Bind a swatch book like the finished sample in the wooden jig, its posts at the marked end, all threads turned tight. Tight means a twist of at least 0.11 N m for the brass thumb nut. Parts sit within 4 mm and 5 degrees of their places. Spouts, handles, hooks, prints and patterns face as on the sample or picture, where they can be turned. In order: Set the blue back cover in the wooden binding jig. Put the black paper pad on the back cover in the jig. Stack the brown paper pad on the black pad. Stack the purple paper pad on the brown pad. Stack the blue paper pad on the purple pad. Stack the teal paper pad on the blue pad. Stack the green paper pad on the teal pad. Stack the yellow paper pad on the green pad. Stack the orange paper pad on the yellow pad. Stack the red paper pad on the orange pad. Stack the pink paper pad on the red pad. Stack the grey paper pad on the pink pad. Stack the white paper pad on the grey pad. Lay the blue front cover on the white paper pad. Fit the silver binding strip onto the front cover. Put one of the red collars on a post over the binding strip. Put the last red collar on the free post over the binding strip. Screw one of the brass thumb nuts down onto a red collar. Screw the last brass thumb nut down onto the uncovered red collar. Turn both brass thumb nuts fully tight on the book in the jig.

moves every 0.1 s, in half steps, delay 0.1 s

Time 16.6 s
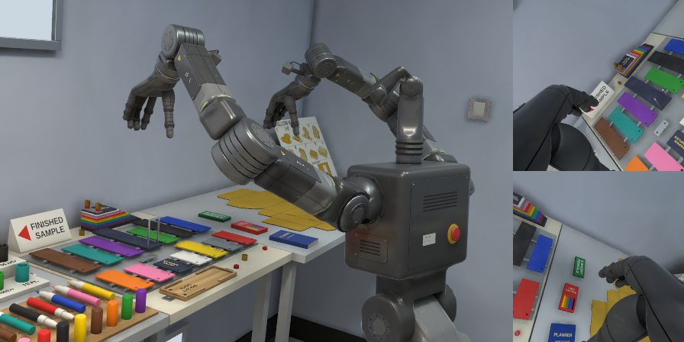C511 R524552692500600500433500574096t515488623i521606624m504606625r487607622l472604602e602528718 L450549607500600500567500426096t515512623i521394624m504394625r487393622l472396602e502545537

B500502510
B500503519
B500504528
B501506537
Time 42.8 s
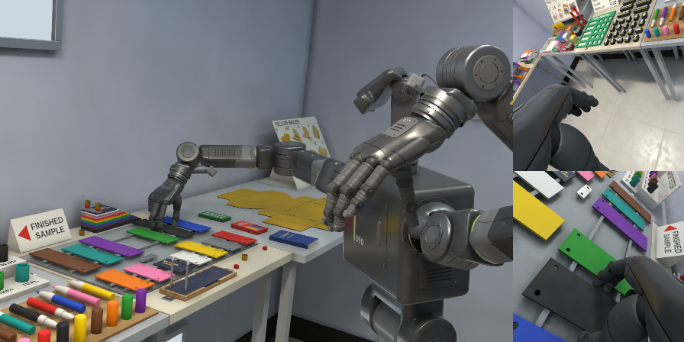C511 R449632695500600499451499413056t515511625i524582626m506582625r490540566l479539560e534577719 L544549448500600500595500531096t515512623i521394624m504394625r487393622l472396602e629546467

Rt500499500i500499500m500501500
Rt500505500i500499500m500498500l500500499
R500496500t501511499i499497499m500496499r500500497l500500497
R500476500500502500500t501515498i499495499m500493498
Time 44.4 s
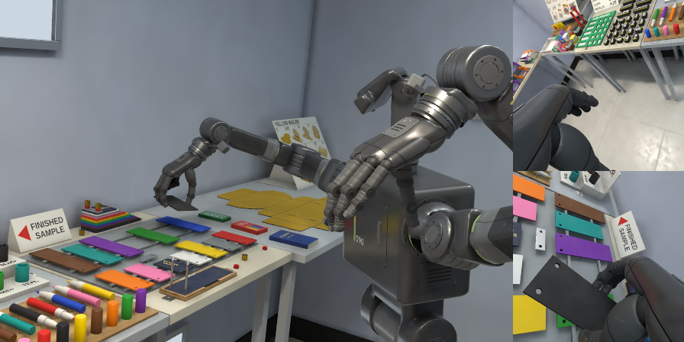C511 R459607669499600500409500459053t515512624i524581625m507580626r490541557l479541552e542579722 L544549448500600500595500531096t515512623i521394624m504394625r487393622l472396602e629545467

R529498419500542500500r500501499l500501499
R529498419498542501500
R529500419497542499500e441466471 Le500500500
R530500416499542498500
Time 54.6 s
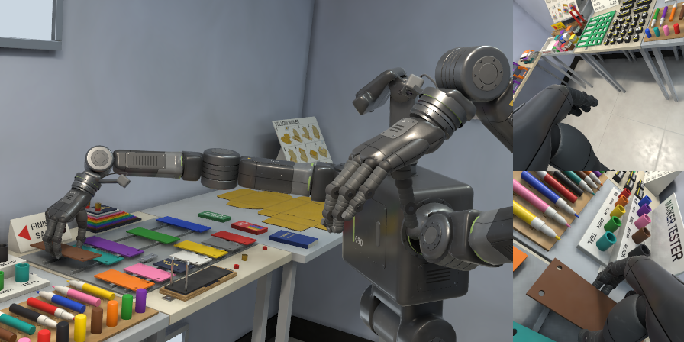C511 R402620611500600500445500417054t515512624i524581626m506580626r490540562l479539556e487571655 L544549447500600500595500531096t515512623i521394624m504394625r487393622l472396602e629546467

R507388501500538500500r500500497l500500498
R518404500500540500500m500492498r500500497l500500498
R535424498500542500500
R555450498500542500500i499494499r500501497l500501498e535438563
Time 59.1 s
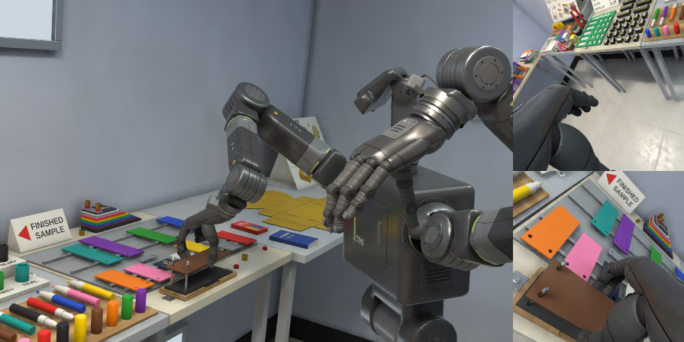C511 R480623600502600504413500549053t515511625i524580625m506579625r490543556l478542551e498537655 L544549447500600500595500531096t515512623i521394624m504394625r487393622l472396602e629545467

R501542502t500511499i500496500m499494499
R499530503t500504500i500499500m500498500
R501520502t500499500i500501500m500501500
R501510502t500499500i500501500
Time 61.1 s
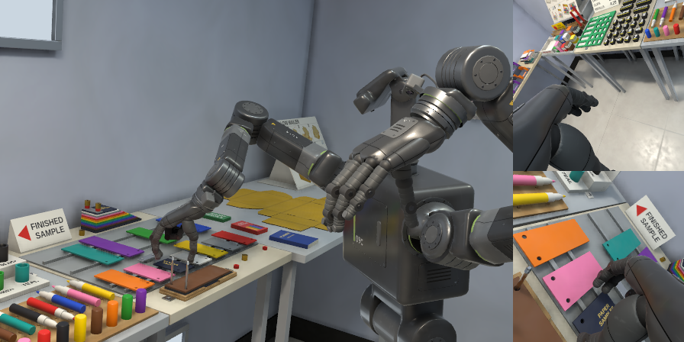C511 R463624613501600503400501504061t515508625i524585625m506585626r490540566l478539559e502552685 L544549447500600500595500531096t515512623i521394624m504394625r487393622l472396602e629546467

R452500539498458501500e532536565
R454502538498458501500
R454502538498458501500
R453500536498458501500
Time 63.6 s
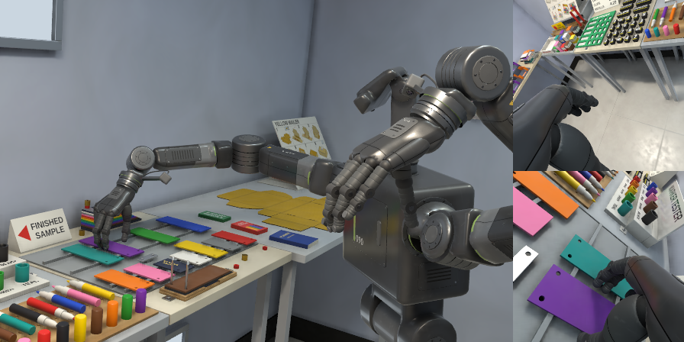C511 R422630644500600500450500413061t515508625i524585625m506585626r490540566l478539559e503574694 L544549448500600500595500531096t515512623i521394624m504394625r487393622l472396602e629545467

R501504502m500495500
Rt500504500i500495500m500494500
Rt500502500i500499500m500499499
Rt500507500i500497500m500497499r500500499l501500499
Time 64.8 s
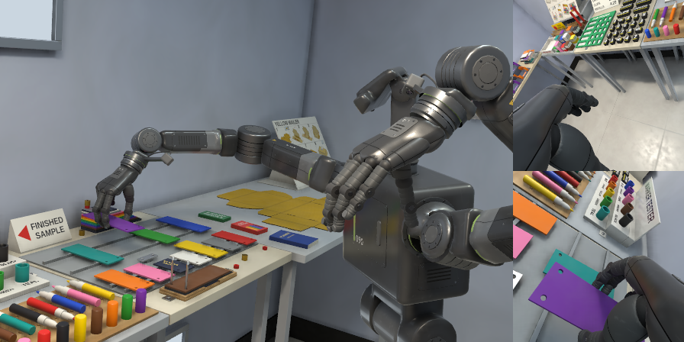C511 R423611644500600500434500425053t515511624i524580625m506580625r490540560l479540554e507563697 L544549448500600500595500531096t515512623i521394624m504394625r487393622l472396602e629545467

R529444481500540500500r500501497l500500498
R540462473500540500500
R548476467500540500500
R555486462500540500500r499501499l500501499
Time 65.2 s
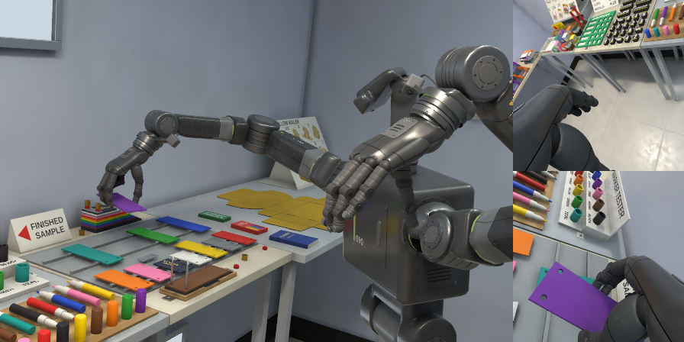C511 R429600640499600500416500446053t515511624i524580625m506580625r490541557l479540552e512557700 L544549448500600500595500531096t515512623i521394624m504394625r487393622l472396602e629545467

R559492457500540500500
R562498458499542498500e507474496
R562498458499542498500r500502499l500501499e504468489
R561498456500540500500
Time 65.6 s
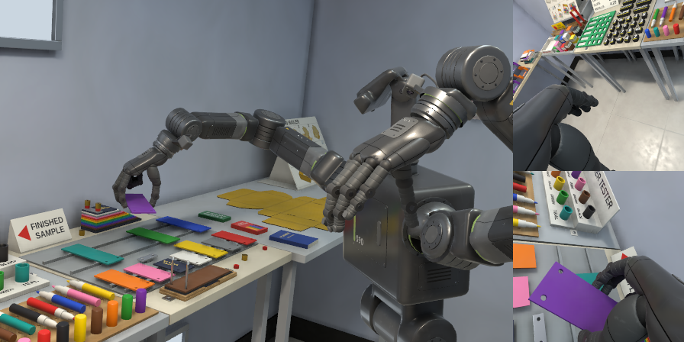C511 R441599631499600500404500472053t515511624i524580625m506580625r490542557l478541551e514553700 L544549448500600500595500531096t515512623i521394624m504394625r487393622l472396602e629545467

R561500456500540500500
R563498456499540498500
R564500457499540498500
R565502455499542498500
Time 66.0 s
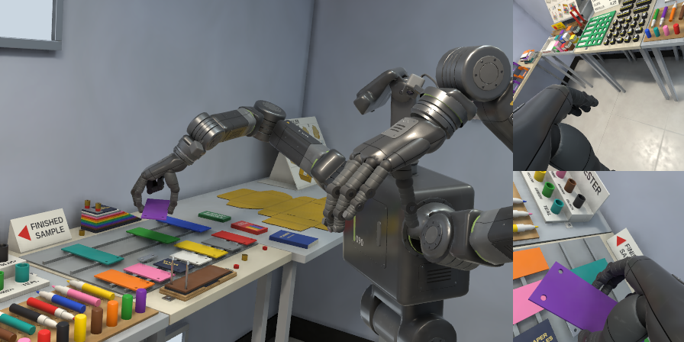C511 R453599623499600500400499499053t515511624i524580625m506580625r490543556l478542551e512546694 L544549448500600500595500531096t515512623i521394624m504394625r487393622l472396602e629545467

R565506455500542500500e478454437
R568516453500540500500e476454429
R570526452500540500500
R572540451499538498500
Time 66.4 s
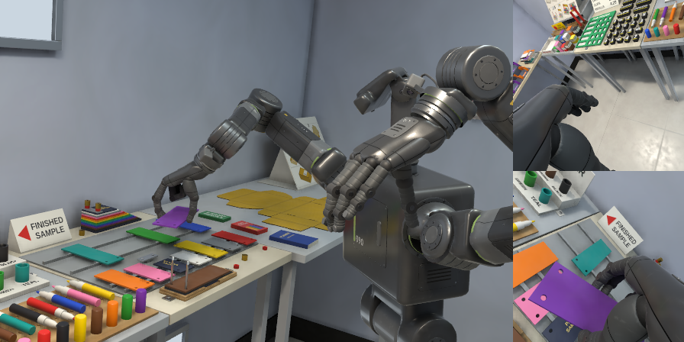C511 R467602613499600500404499527053t515511624i524580625m506580625r490543556l478542551e507538680 L544549447500600500595500531096t515512623i521394624m504394625r487393622l472396602e629545467

R570548452499536498500
R557544461499526498500
R539530474499518498500
R522516489
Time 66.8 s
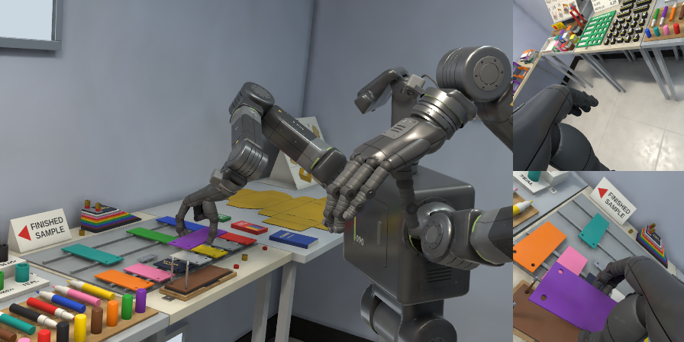C511 R480610604499600501412499547053t515511624i524580625m506580625r490543556l478542551e501536665 L544549447500600500595500531096t515512623i521394624m504394625r487393622l472396602e629545467

R508506498
hold
hold
hold
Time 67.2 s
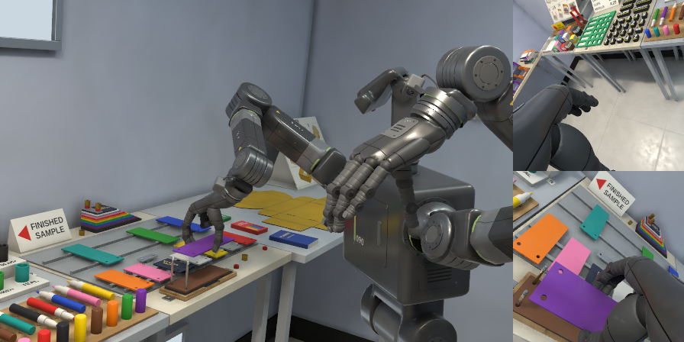C511 R481612603500600500413500550053t515511624i524580625m506580625r490543556l478542551e500537664 L544549448500600500595500531096t515512623i521394624m504394625r487393622l472396602e629545467

R496500493
R491504487e498496479
R488506481
R488504484
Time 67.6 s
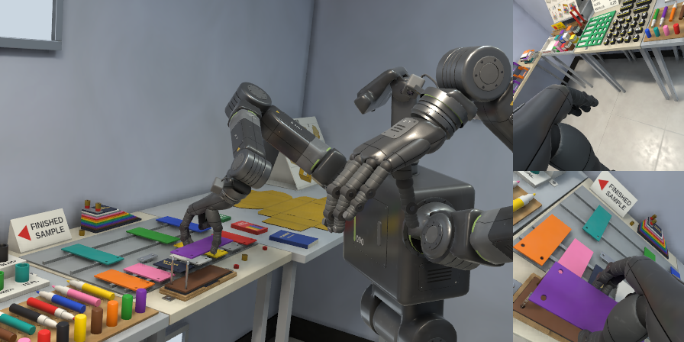C511 R480613600500600500413500550053t515511624i524580625m506580625r490543556l478542551e500536661 L544549447500600500595500531096t515512623i521394624m504394625r487393622l472396602e629546467

R493502490
R497502499
R501504502
R501506502
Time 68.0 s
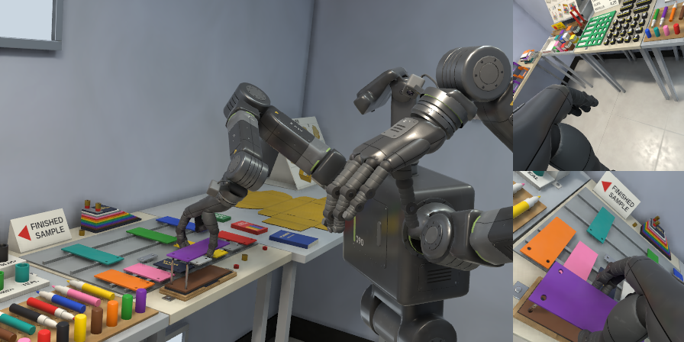C511 R479614599500600500413500550053t515511624i524580625m506580625r490543556l478542551e499537659 L544549447500600500595500531096t515512623i521394624m504394625r487393622l472396602e629545467

R501508502
R501506502
hold
R499500503
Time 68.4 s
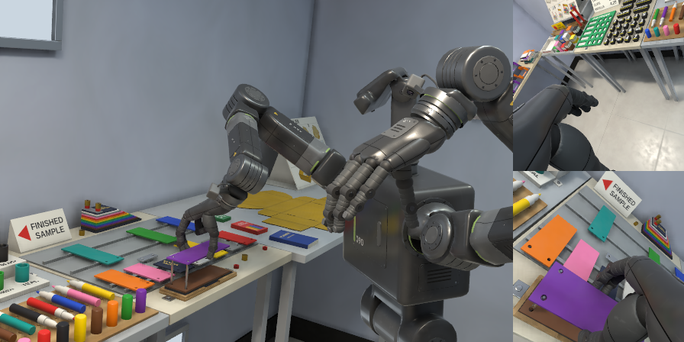C511 R479615599500600500413500550053t515511624i524580625m506580625r490543556l478542551e499537659 L544549447500600500595500531096t515512623i521394624m504394625r487393622l472396602e629545467

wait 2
R501498502
R501506502
R501518502
R501532502
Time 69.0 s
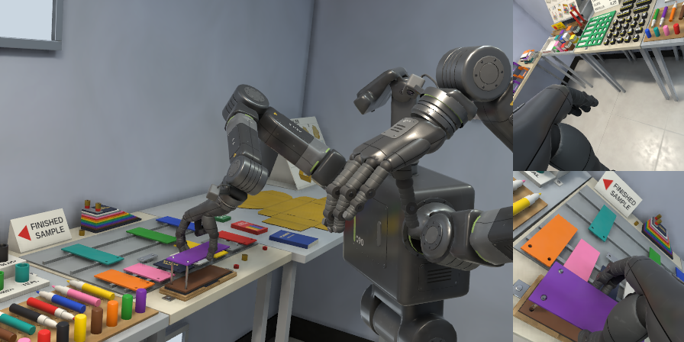C511 R479617599500600500413500550053t515511624i524580625m506580625r490543556l478542551e498538659 L544549447500600500595500531096t515512623i521394624m504394625r487393622l472396602e629545467

R501542502
R502544504
R502542504500502500500
R501534502t500507500i499497500m500497500
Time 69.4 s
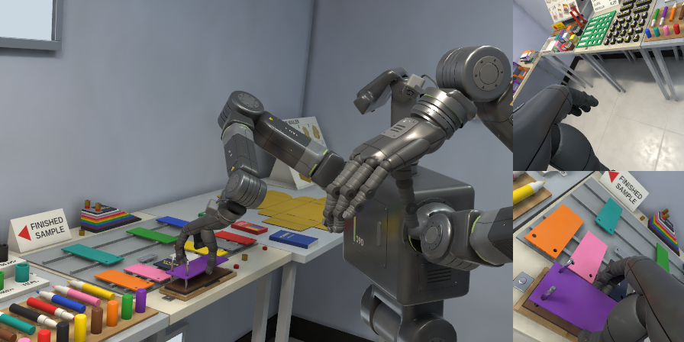C511 R479626599500600500413500550053t515511624i524580625m506580625r490543556l478542551e495543656 L544549447500600500595500531096t515512623i521394624m504394625r487393622l472396602e629545467

R501524502t501500500i500499500m500499500
R501512502t500499500i500501500m500501500
R501506502t500499500i500502500m500502500e499500494
R501504502t500498500i500503500m500503500e501496493
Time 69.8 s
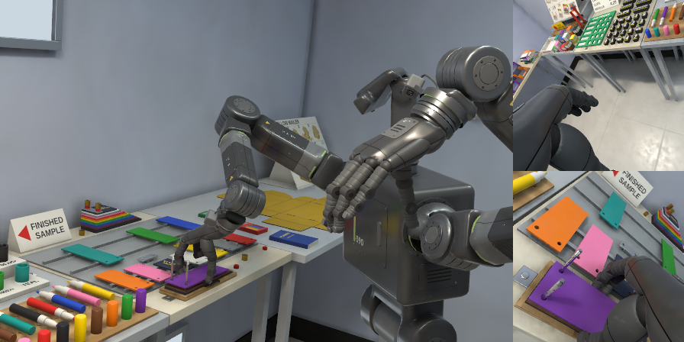C511 R479630599500600500414500550057t515509624i524581626m506581626r490543556l478542551e494545655 L544549447500600500595500531096t515512623i521394624m504394625r487393622l472396602e629545467

R501500502t500498500i500503500m500503500
Rt500498500i500503500m500503500
Rt500499500r500499502l500499501
Rt500501500r500498506l501498505
R501496502r500498504l500498504
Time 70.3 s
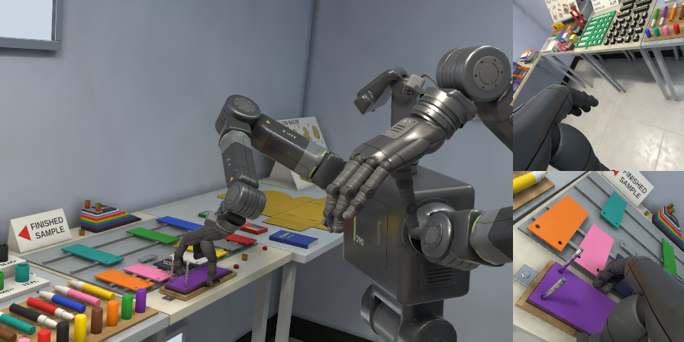C511 R479630599500600500414500550062t515508624i524585626m507585626r490543557l478541551e494544655 L544549447500600500595500531096t515512623i521394624m504394625r487393622l472396602e629545467

R502478504500498500500r500498507l501499506
R499458512500494500500l500499504
R493458544500484500500r500499505l501500504
R486470580498472501500r500500502l500500502
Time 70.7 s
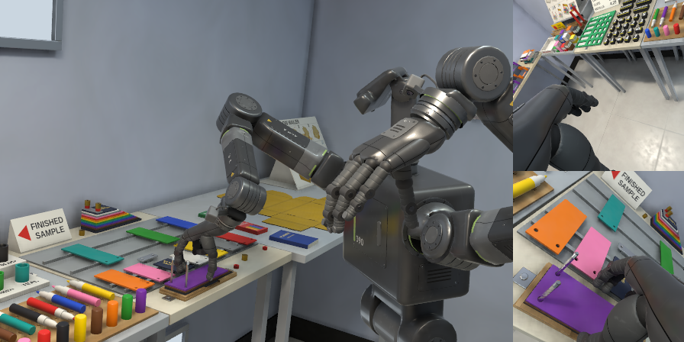C511 R479625600500600501412500548061t515508624i524585626m507585626r490540564l478539558e497542661 L544549447500600500595500531096t515512623i521394624m504394625r487393622l472396602e629545467

R485488605498464501500e542540658
R485498610500460500500l500500501e554576672
R485504605500460500500e571596666
R484502599500460500500e590594645
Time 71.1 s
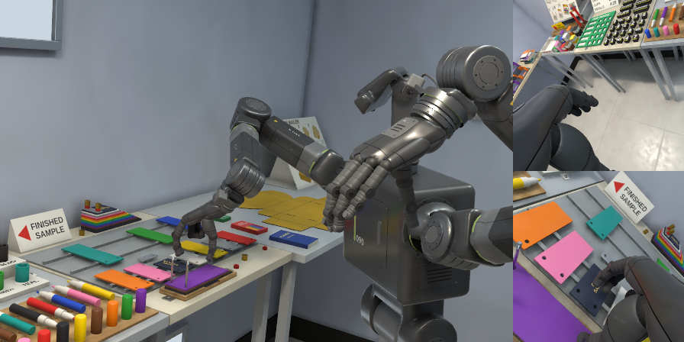C511 R476623620500600500403500524061t515509624i524585626m507585626r490540566l478539559e508554694 L544549448500600500595500531096t515512623i521394624m504394625r487393622l472396602e629545467

R486502594501460502500
R487502591501460502500
R488504588500460500500
R486502589500460500500
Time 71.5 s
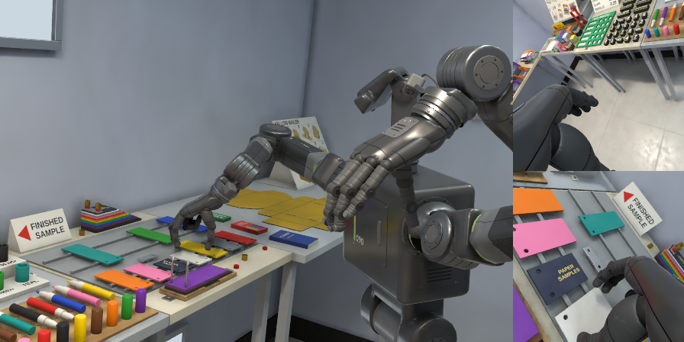C511 R473623639499600500400499496061t515509624i524585626m507585626r490540566l478539560e529571716 L544549448500600500595500531096t515512623i521394624m504394625r487393622l472396602e629545467

R485502588500458500500
R484502586500458500500
R486502585501458502500
R486502585501458502500
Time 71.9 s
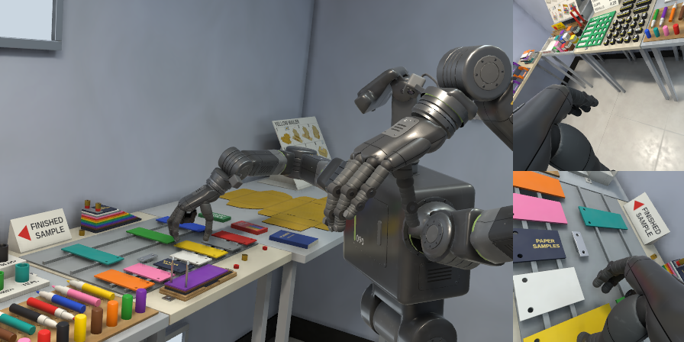C511 R470624656500600499405500468061t515509624i524585626m507585626r490540566l478539560e548584723 L544549448500600500595500531096t515512623i521394624m504394625r487393622l472396602e629545467

R484502586502458499500
R485502588502458499500
R484504590502460499500e516518501
R483504593501460502500
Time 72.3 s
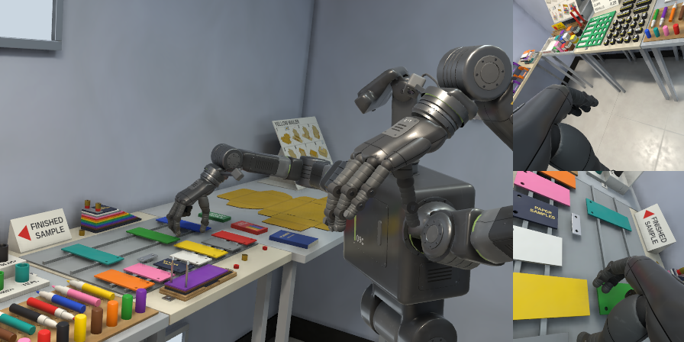C511 R468624674500600499418500443061t515509624i524585626m507585626r490540566l478539560e554589724 L544549448500600500595500531096t515512623i521394624m504394625r487393622l472396602e629545467

R482502598501458502500
R483502605501458502500
R482502607502462499500
R481504605502466499500
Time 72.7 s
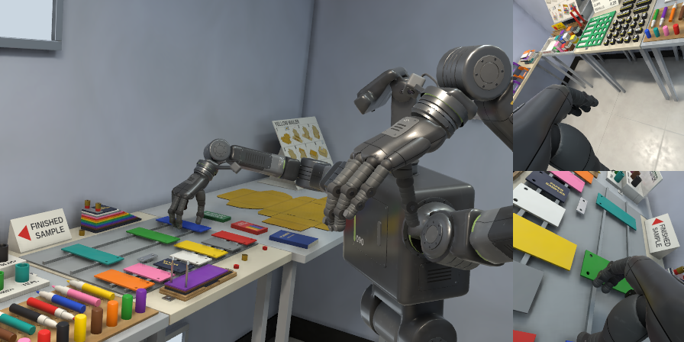C511 R464625694500600499437499422061t515509624i524585626m507585626r490540566l478539560e552587724 L544549448500600500595500531096t515512623i521394624m504394625r487393622l472396602e629545467

R484502584501476502500
R490502561501484502500
R495500531
hold
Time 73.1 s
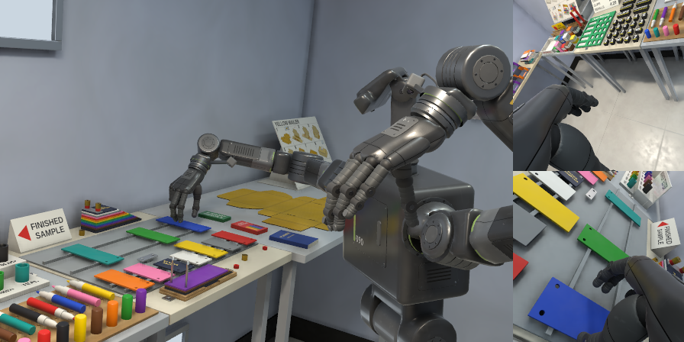C511 R462626710499600499450499414061t515509624i524585626m507585626r490540566l478539560e546583723 L544549448500600500595500531096t515512623i521394624m504394625r487393622l472396602e629545467

R498498501502500499500
hold
hold
R501512497
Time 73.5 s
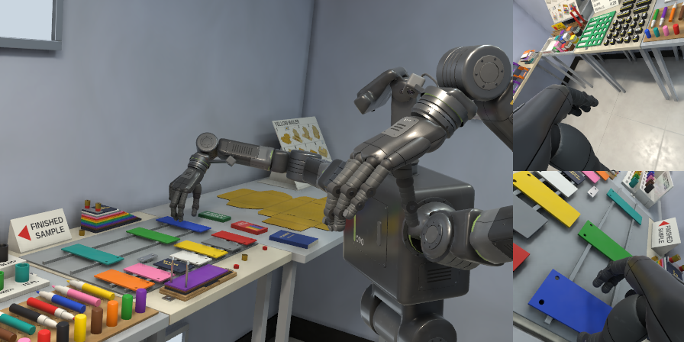C511 R462626711500600499450499413061t515509624i524585626m507585626r490540566l478539560e546583723 L544549448500600500595500531096t515512623i521394624m504394625r487393622l472396602e629545467

R501524497500498500500
R501532497
R499528498t500503500i500498500m500497500
R499518498t500505500i500495500m500495500
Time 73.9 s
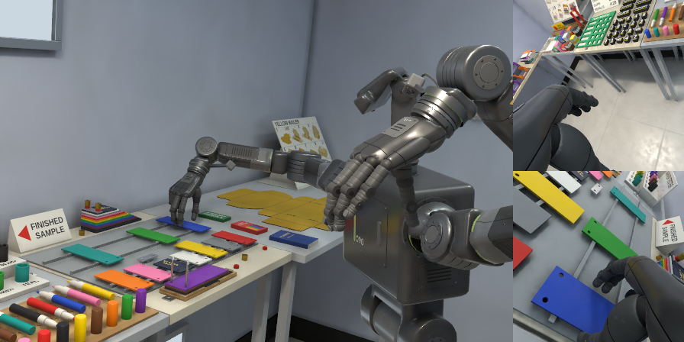C511 R462631711500600499451499413061t515509624i524585626m507585626r490540566l478539560e546583723 L544549448500600500595500531096t515512623i521394624m504394625r487393622l472396602e629545467

R497504499t500505500m500495500
Rt500505500i500495500m500495500
Rt500503500i500499500m500499500
Rt500508500i499497500m500497499r500500499l500500498
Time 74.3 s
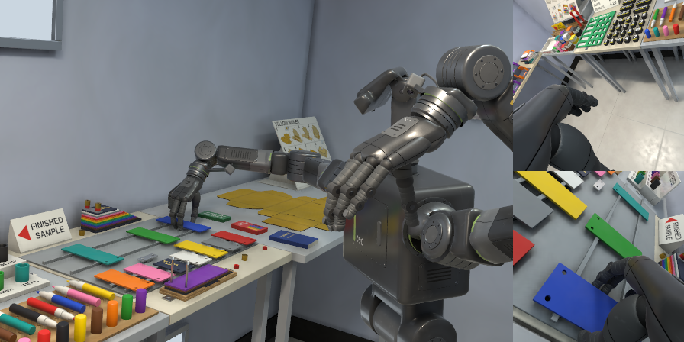C511 R461632711500600499451499413055t515511624i524581626m507581626r490540566l478539560e546583723 L544549448500600500595500531096t515512623i521394624m504394625r487393622l472396602e629545467

R500494500t500514499i499495500m500495499r500500497l501500497
R499476498500502500500i499494499m500494498
R501454493500506500500t501514498i500493499m500493498r500500497l501501497e504510500
R505434473500516500500r500500497
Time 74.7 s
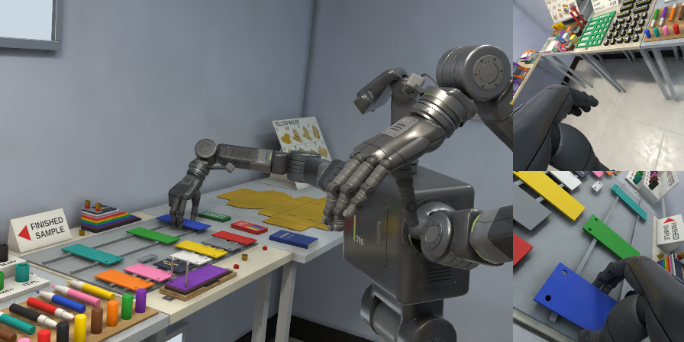C511 R461628710500600499449499414053t515512625i524581625m507581625r490540563l479540557e546584723 L544549448500600500595500531096t515512623i521394624m504394625r487393622l472396602e629546467

R508430449500528500500l500500498
R515446421502538499500m499493499r500500497l500500498
R517472403500540500500
R517488395500540500500r500501497l500501498e526518503
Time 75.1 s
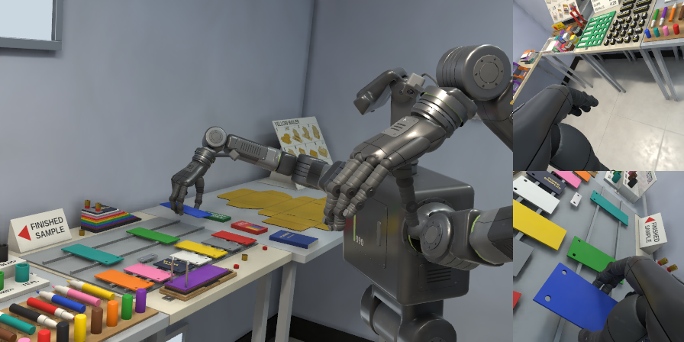C511 R464618696500600500431500428053t515512624i524581625m506581625r490540559l479540554e553588724 L544549448500600500595500531096t515512623i521394624m504394625r487393622l472396602e629546467

R517492400500540500500e516514501
R517492404497542499500e507504501
R517494407497542499500m500493499r499501498l500501498e498494501
R516494410497542499500e487486500
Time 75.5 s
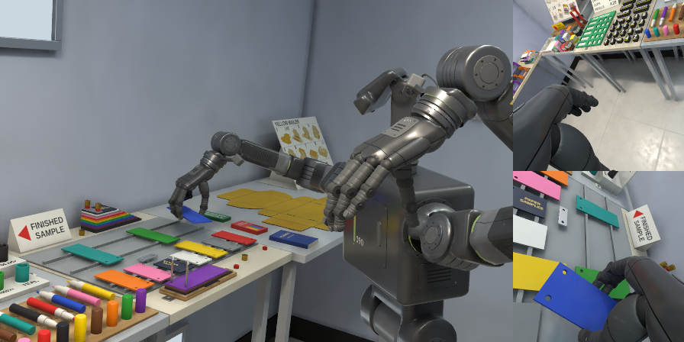C511 R468617677500600500413500450053t515512624i524581625m506581625r490541557l478541552e554589724 L544549448500600500595500531096t515512623i521394624m504394625r487393622l472396602e629546467

R514494411500540500500e469478495
R515496412500540500500r500502499
R515494412498542501500
R514494415497542499500
